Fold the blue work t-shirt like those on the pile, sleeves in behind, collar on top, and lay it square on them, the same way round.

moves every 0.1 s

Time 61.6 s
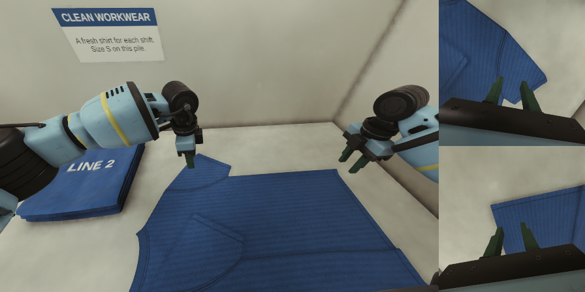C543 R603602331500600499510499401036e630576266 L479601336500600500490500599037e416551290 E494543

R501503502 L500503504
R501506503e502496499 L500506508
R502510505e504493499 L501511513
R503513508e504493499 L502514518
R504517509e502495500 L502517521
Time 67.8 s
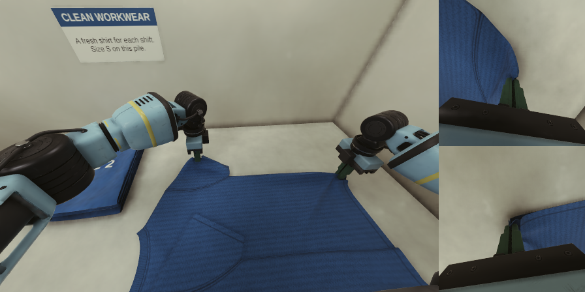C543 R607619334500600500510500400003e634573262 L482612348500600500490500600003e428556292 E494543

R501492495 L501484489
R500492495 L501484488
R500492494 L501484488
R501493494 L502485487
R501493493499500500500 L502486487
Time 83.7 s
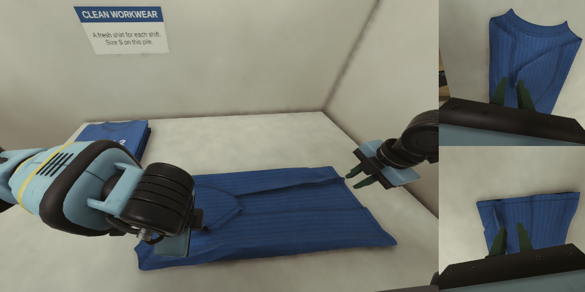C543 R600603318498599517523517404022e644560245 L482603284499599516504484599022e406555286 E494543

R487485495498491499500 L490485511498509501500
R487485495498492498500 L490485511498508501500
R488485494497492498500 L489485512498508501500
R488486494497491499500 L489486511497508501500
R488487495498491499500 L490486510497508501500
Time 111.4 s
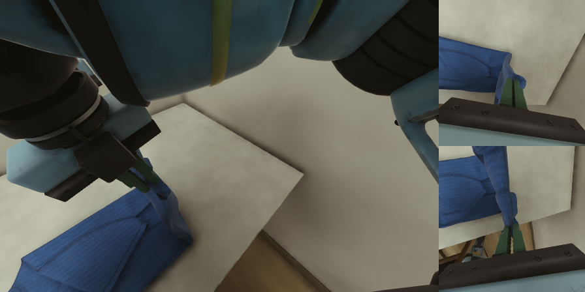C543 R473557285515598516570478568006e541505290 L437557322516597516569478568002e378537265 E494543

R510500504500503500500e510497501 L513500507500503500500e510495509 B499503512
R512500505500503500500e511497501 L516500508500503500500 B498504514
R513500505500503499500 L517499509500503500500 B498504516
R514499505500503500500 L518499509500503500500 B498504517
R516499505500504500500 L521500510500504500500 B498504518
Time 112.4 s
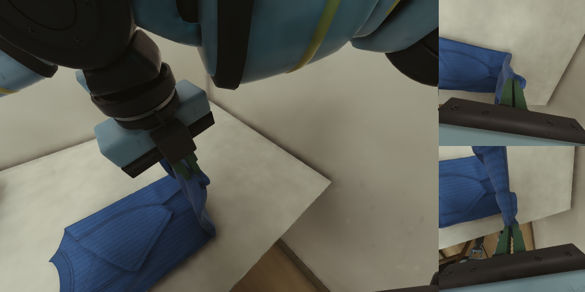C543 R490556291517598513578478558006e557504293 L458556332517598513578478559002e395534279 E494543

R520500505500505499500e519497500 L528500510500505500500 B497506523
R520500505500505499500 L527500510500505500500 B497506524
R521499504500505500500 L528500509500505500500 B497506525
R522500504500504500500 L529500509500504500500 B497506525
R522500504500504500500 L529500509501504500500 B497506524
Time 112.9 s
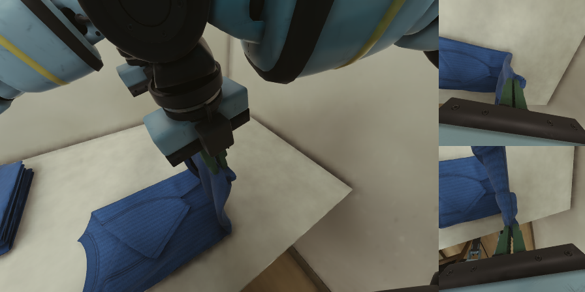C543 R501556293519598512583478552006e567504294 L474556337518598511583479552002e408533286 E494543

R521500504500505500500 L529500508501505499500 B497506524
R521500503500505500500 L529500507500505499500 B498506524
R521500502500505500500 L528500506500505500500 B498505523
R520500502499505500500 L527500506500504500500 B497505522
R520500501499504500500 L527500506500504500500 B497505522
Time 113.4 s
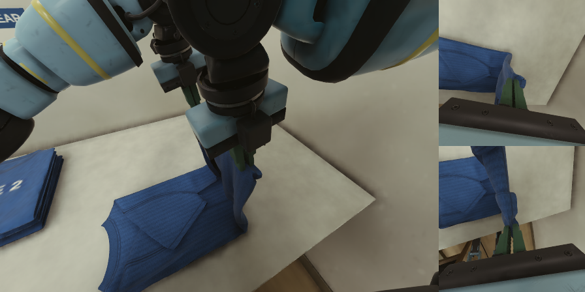C543 R512557295519598510587478544006e579506293 L489557341520598510587478544002e422531289 E494543

R518499501500504500500e517498495 L525499504501504500500 B497505521
R517499501501504499500 L523499504501504500500 B498505519
R516500501500503499500 L521500504500504500500 B498505518
R515501501500503500500 L520500504500503500500 B498504517
R514500501500503500500 L519500503500502500500 B498504515
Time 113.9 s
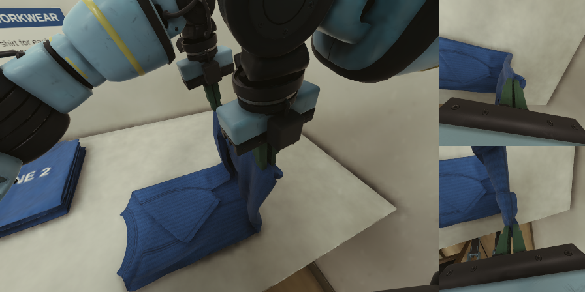C543 R521557295520598508590478538006e587506291 L501557343520598508590478538002e435530291 E494543

R512499499500503500500 L517500501500503500500 B499503513
R510500499500503500500 L515500501 B499503512
R509500500 L512500502500502500500 B499502510
R508500501500501500500 L510500501 B499502508
R506500500500501500500 L508500500501501500500 B499502506
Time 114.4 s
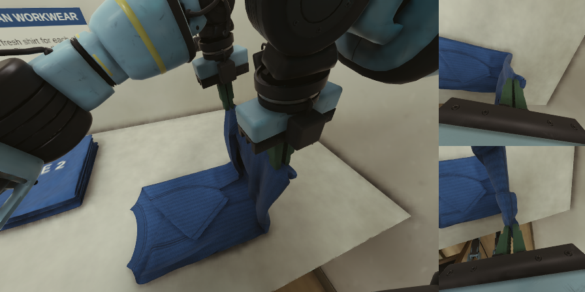C543 R527557295521598508591478534006e592507290 L509557344520598507591479534002e443529291 E494543

L505500501 B499501505
R501500500 L502500501500501500500
R501500500
hold
hold
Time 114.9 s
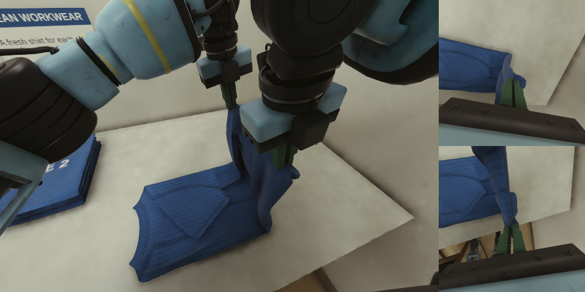C543 R528557295521598508592478534006e593507289 L510557344520598508592478533002e444529291 E494543

hold
hold
hold
hold
hold
L500500500
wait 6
Re500505503
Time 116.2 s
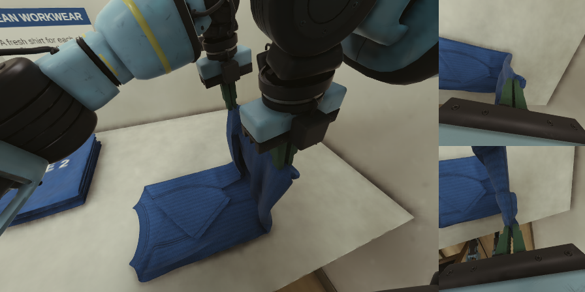C543 R528557295521598508592478534006e593507289 L510557344520598508592478533002e445529291 E494543

Re498513508
Re498520512
Re497523513
Re496523512
R498502499 L498501499
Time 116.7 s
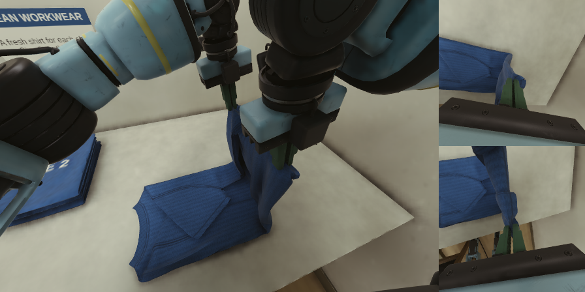C543 R528557295520598507592478534006e592517295 L510557344520598508592478533002e445529291 E494543

R495503498 L495503498
R492505497500500500500 L491505497500500501500
R489507496499500501500 L489507496499500501500
R486509495499500502500 L486509495499500501500
R484510495 L485511494499500502500
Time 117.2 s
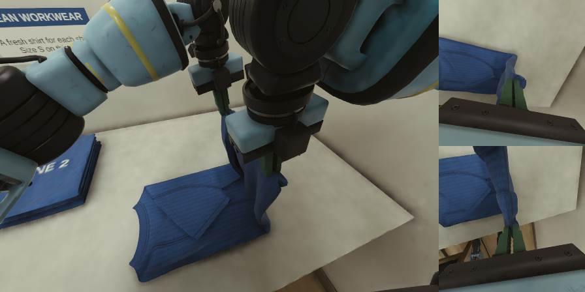C543 R522560293519598507592480534006e588519297 L504560342519598507592480533002e438531291 E494543

R483511494500500502500 L483511494499500502500
R482511494499501503500 L482511494499500502500
R482511493 L482511493499500502500
R482511493499500502500e486502504 L482511493499500502500
R482512493500500502500e487500503 L482512493499500502500
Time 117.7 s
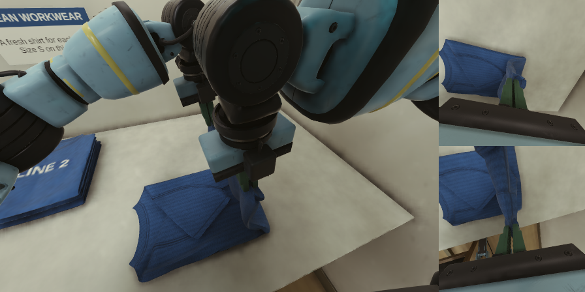C543 R513566290515599505593484533006e580520300 L495566339515599506593484534002e428535291 E494543

R483513494500500502500 L483513494499500502500
R484513495499500502500 L484513494499500502500
R484514495499500502500 L484514494499500502500
R484515494499500502500 L484515494499500502500
R484515494499500502500 L484515494499500502500
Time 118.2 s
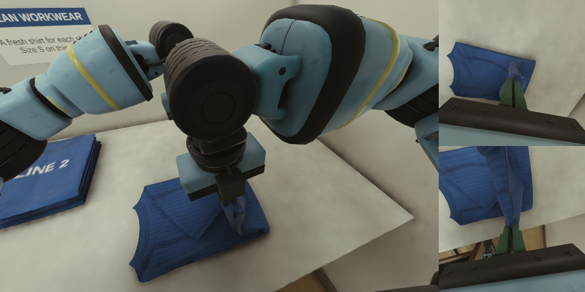C543 R504574286512599504593487534006e573523302 L486574335512599504593487534002e419539290 E494543

R484514494500500502500 L484514494
R484515494500500502500 L484514495499500502500
R484515494499500502500 L484514495
R484514495 L484514494499500502500
R484514495500500502500 L484515494499500502500
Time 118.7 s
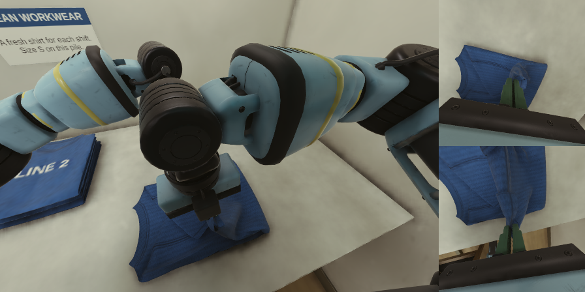C543 R495582283509600503594490534006e565527303 L478582332509600503594491534002e411544288 E494543

R484515495500500502500 L484515494499500502500
R485515494499500502500 L485515494
R485515494 L485515494499500502500
R485515495500500502500 L484515494
R485515495 L484515495500500502500
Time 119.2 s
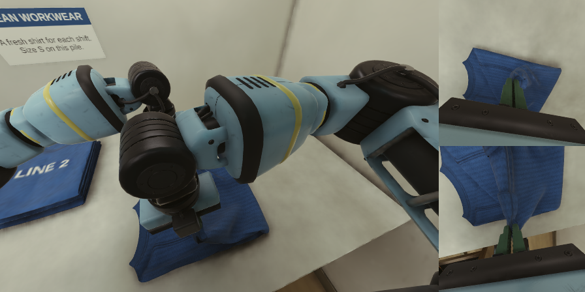C543 R487590281506600502594494534006e557532304 L469590329506600502594493534002e403548285 E494543

R485515494499500502500 L485515495
R484515494 L485516494499500502500
R485515495 L484515494
R485516495500500502500 L485515494499500501500
R484516494e486506498 L485516494499500501500
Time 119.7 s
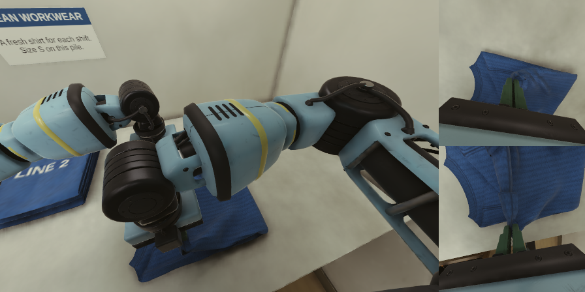C543 R479598278503600501594496534006e550538304 L461598326504600501594496534002e397552281 E494543

R485515494 L485516494499500502500
R485515495499500501500 L485515495
R485515495499500502500 L484515495500500502500
R485515495500500502500 L485515495
R485515494500500502500 L485515494499500502500
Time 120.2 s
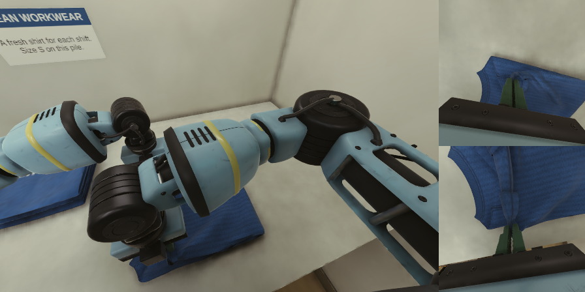C543 R470607275501600501594499534006e542542302 L453607324501600501594499534002e391556277 E494543

R484514494 L484515493
R484514494 L484514494
R484514495 L484514495
R485514495 L485514495
R486513495 L486512495
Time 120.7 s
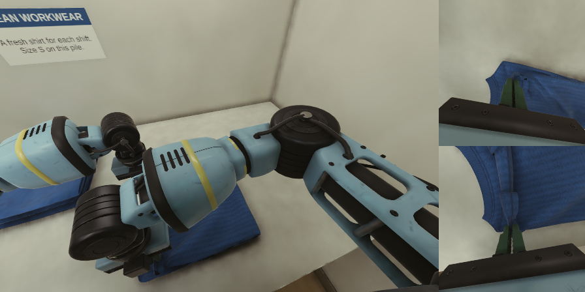C543 R462614272501600500594499534006e534548300 L445614321500600500594500534002e385559272 E494543

R487511495 L487510495
R489509496 L489509496
R491507497 L491508497
R495505498 L494505498
hold
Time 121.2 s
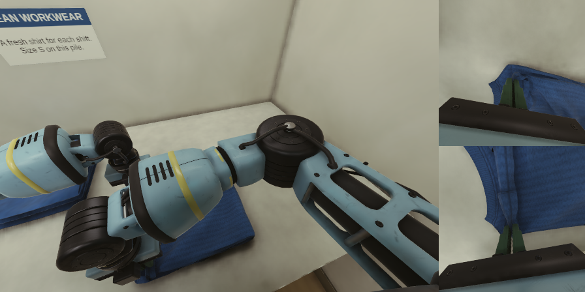C543 R458618270500600500594499534006e528551297 L440618319500600500594500534002e381561268 E494543

L500501499
R500500500
hold
hold
R500500500500500500516 L499500500500500500520
hold
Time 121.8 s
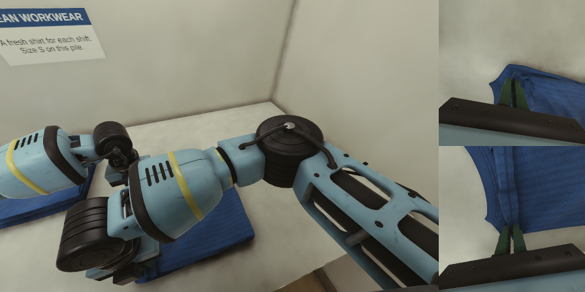C543 R458618270500600500594500534015e528551297 L440618319500600500594500534013e381561268 E494543

hold
hold
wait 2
R499496500 L500496500
R499492500 L500492500
R500490500 L500489500
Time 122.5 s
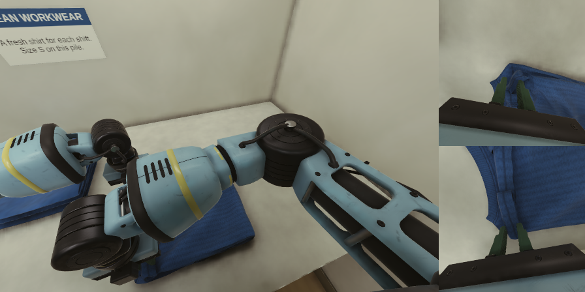C543 R457616270500600500594500534022e528550297 L440616319500600500594500534022e381560268 E494543

R502489500e504491502 L502489501
R505489502e506491503 L505489502
R509491503e511493505 L510490504
R514493505e514495506 L514493505
R516495506e517496507 L516495506
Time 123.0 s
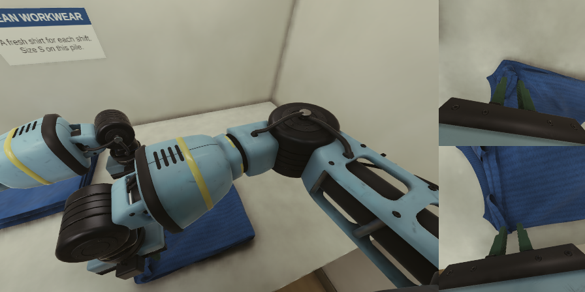C543 R462611272500600501594500534022e532546299 L444611320500600500594500534022e383558271 E494543

R517496506e518497507 L517496507
R517497506e519497507 L518497507
R516497506e517497506 L517497506e513496511
R514498505e516498505 L514498505
R512498504e511497503 L511498504
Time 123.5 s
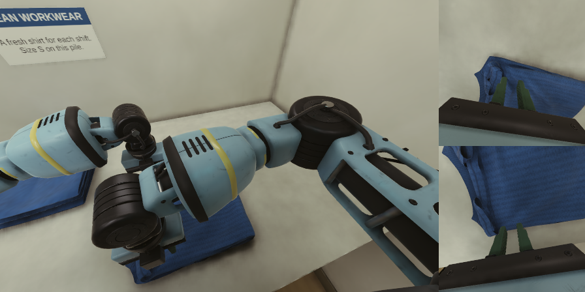C543 R470610275500600500594500534022e541545302 L453609324500600500594500534022e390557277 E494543

R509499504 L509499503
R505499502 L505500502
hold
hold
hold
R500503500500500500491 L500502499500500500491
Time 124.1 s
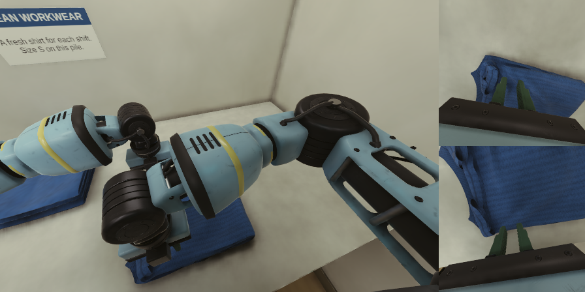C543 R472609275500600500594500534022e543544303 L455609324500600500594500534022e392557278 E494543

R500506501 L501505499
R501510502 L502510499
R501513503 L503513498
R501517503 L503516498
R501518503 L503517497
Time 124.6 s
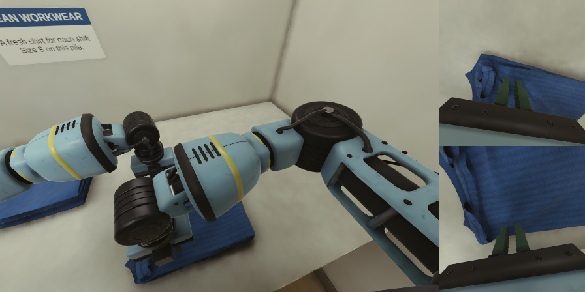C543 R473616276500600500594500534013e544547303 L456616323500600500594500534013e393559278 E494543

R502517503 L503516498
R502514503 L503514498
R501511502 L502511498
R500508502 L501507499
R500504501
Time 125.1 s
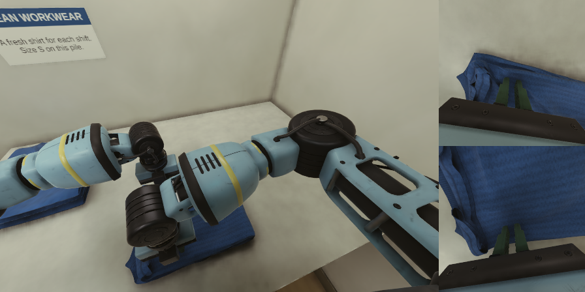C543 R473622278500600500594500534013e544552303 L457621322500600500594500534013e393563278 E494543

hold
hold
hold
R498500500499500501500 L498501499500500501500
R495500499 L495501498
R492500497499500502500 L492500497499500502500
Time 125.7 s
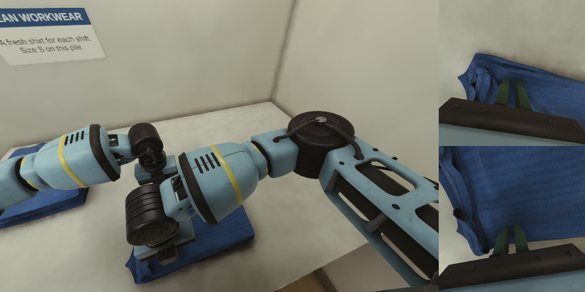C543 R472622277499600499594501534013e544552303 L456622322499600500594501534013e393563277 E494543

R489500495 L489500496499500502500
R487501495499500503500 L487500495499500502500
R485501495499500503500 L485500495499500503500
R484500495499500503500 L485500495499500504500
R484500494499500503500e490500497 L485500495499500503500
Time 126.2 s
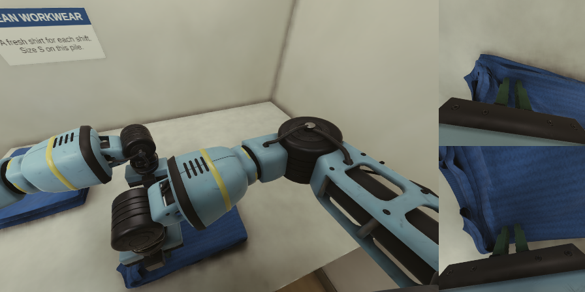C543 R464622275494600498594506534013e540554302 L448622319494600498594507534013e389562275 E494543

R485501494499500503500 L485500494499500503500
R485501494499500504500 L484500494498500503500
R485500495499500504500 L484500494498500504500
R484500495499500504500 L485501494498500504500
R484500494499500504500 L485501494499500504500
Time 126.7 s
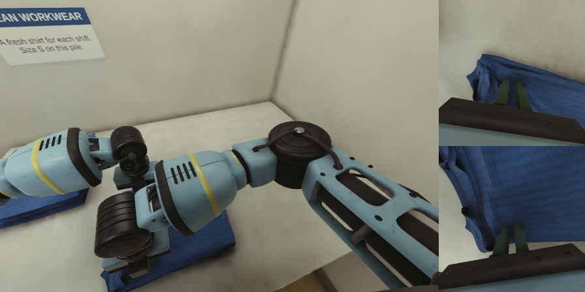C543 R456622271488599496593513534013e535555300 L440622316488599495593513534013e385561272 E494543

R484500494498500505500 L484500494499500504500
R484501494498500505500 L484500494498500505500
R484501494498500504500 L484500495498500505500
R485500495499500504500 L484500495498500504500
R485500495499500504500 L485500494499500504500
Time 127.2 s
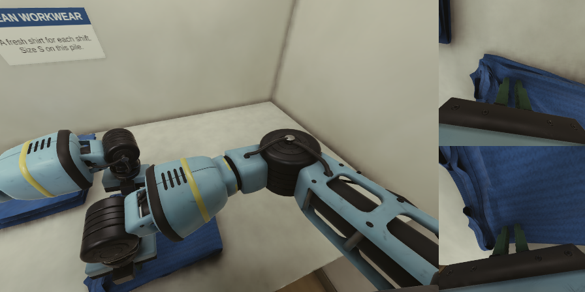C543 R448622269480598493592521533013e531558298 L432621313480598493592521533014e382560270 E494543

R487498495499500504500 L488498495499500504500
R490494496499500503500 L491494496
R495490499e498493500 L495490498499500501500
R499486500e500489501 L498487500
R500485500 L500485501
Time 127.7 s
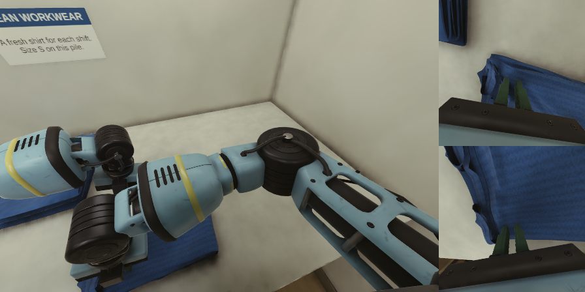C543 R445617267477597492591525533013e530557298 L428617312477597492591525533013e381558268 E494543

R500485500 L501485500
R500486500 L500487500
R500488500 L500489500
R500491500 L500492500
R500493500 L500494500
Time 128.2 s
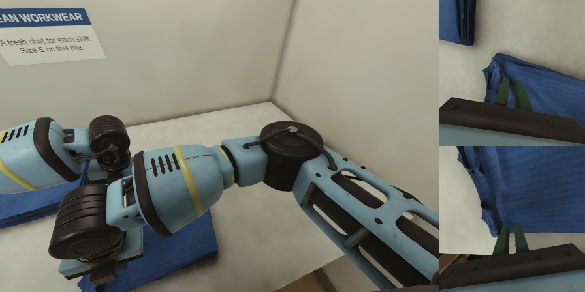C543 R445611267477597492591525533013e530554298 L428611312477597491591525533013e380555268 E494543

hold
L500499500
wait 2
R501500501 L502500501
R504500502500501500500 L504500502500501500500 B500502502
R507500503 L508500504 B499504505
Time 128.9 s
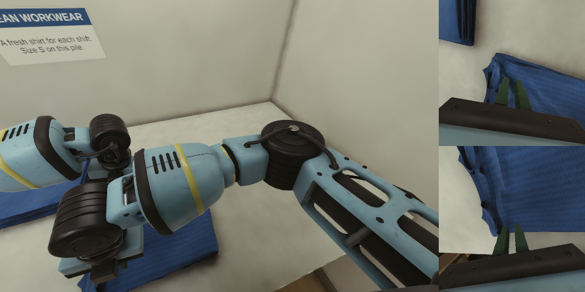C543 R445611268477597492591525532013e530553298 L429611312477597491591525532013e381555269 E494543

R508500504500501500500 L511500506500501500500 B499505508
R511500506500502500500 L515500507500502500500 B499507510
R514500507500503500500 L518500508500503500500 B498508512
R515500508500503500500 L519500509500503500500e515497513 B498509513
R516500507500503500500 L520500509500503500500 B498510513
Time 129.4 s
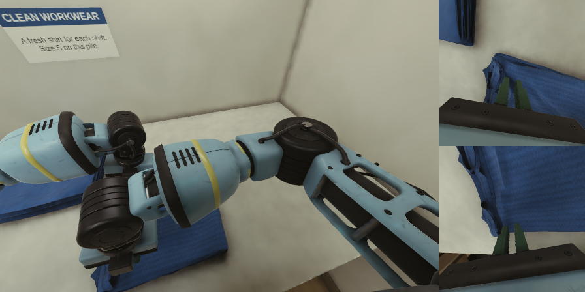C543 R452611271476597493592525529013e537553301 L437611316476597492592525529013e388554275 E494543

R517500508500503500500e517496506 L521500510501503500500 B498510514
R516500508500503500500 L521501509500503500500 B498510514
R515500507500502500500 L519500508500502500500 B498509513
R514500506500502500500 L518499507500502500500 B498508511
R512500505500502500500 L515500505500502500500 B499506509
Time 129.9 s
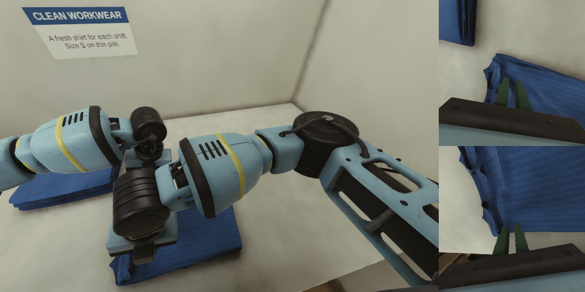C543 R460610275476597494594525524013e546552304 L448610321476597493594525524013e397554281 E494543

R510500504 L512500504 B499505507
R506500503500501499500 L507501503500501499500 B499504505
L503500501
R500500499500500500500
R501500500
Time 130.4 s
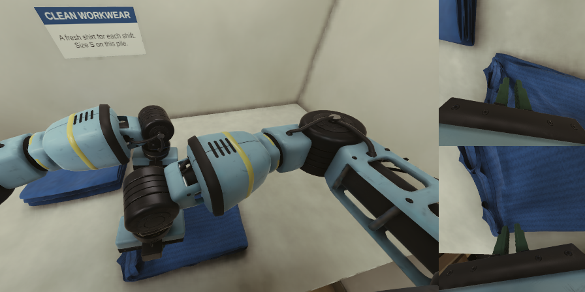C543 R463610276476597494594524523013e549552304 L452610322476597494594524523013e400554283 E494543

hold
hold
hold
hold
hold
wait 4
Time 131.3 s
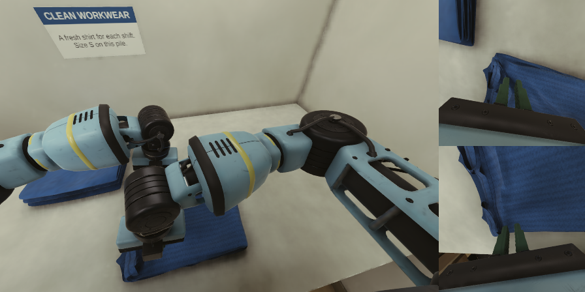C543 R463610276476597494594525523013e549552304 L452610322476597494594524523013e399554283 E494543

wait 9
R500502500500500498500 L500502501501500498500
R501504499501500496500 L500504502501500496500
R501507498502500493500 L499507503502500493500
R501509498502500491500 L500509504502500491500
R501511498502500490500 L500511504503500490500
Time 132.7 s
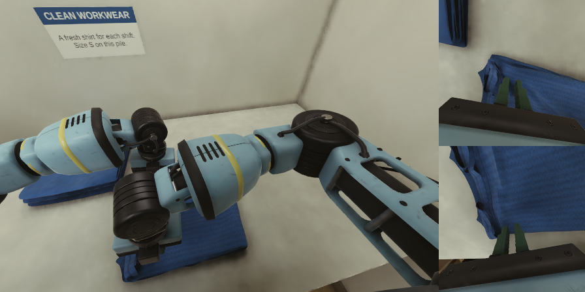C543 R463613275485599496596515523013e544551303 L451613323485599496596515523013e396557280 E494543

R502512498502500490500 L500512504503500491500
R501514499502500494500 L499513502502500494500
R500515499 L500514500
R500514500 L500513500
R500511500 L500510501
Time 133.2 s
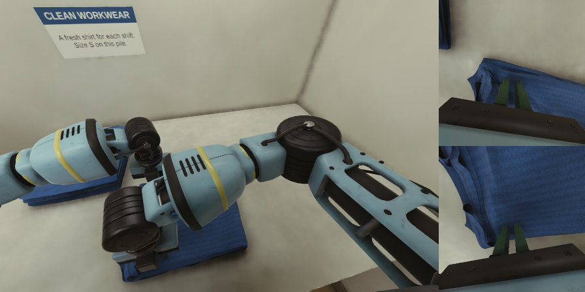C543 R464620275494600499597506524013e538554301 L451620324494600499597506523013e393561278 E494543

R500509500 L500508500
R500506500 L500506500
R500503500 L500503500
hold
L500501500
hold
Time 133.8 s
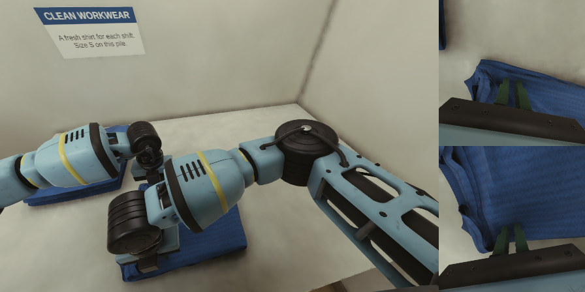C543 R464623274494600499597506524013e538555301 L451622324494600499597506523013e393562278 E494543

R499501500500500500540 L499501500499500500540
R492501499500500500540 L492501498499500500540
R485501497500500500540 L485501496500500500540
R484501496500500500540 L483501496500500500540
R485501496500500500540e485500494 L485500496500500500540
